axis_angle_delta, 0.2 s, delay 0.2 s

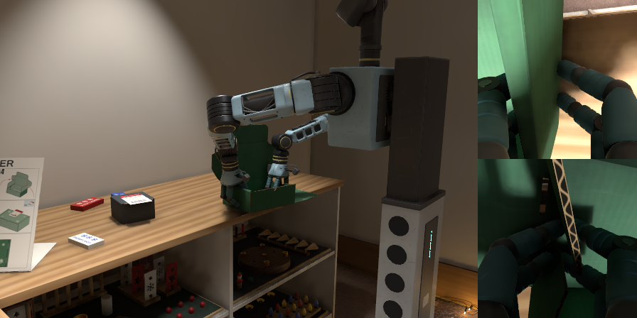R 457 -91 776, 0 12 -99, -4 99 11, 0, tips 18 0 127, 19 15 130, -19 5 126, -19 -11 127. L 486 121 789, -2 -17 -99, 12 98 -17, 3, tips 19 5 128, 19 -14 128, -19 -14 128, -19 5 128. Base. Camera -527 1220 1230, 66 -73 -18, -74 -67 0

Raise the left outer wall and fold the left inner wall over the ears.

right position: 0.0 0.1 -0.4; rotation: 0.02 0.92 0.40 0.3; thumb: 0.0 0.7 -0.4; index: 0.0 -1.0 -0.3; middle: 0.0 -0.7 -0.3; ring: 0.0 0.8 -0.2
left position: -0.1 -0.1 -0.5; rotation: 1.00 -0.08 -0.03 7.8; gripper: 0.0; thumb: 0.0 -1.7 -1.0; index: 0.0 2.6 -1.5; middle: 0.0 2.6 -1.5; ring: 0.0 -2.9 -2.1
base: 0.0 0.0 0.0
